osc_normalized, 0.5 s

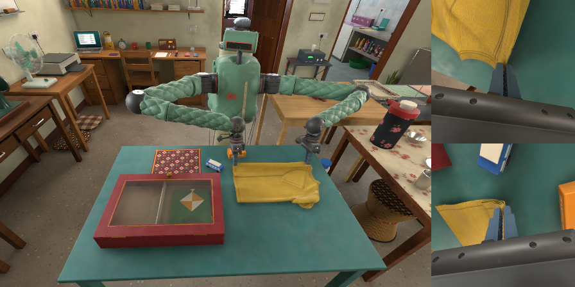R 671 -73 54, 30 1 -95, -95 1 -30, 5. L 672 324 53, 30 0 -95, -95 0 -30, 3. Base. Camera 1438 -239 813, -77 6 -63, 5 100 3

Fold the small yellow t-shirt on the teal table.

[-0.229, 0.001, -0.142, 0.000, 0.000, 0.000, 0.88, -0.227, -0.001, -0.142, 0.000, 0.000, 0.000, 1.00, 0.000, 0.000, 0.000]
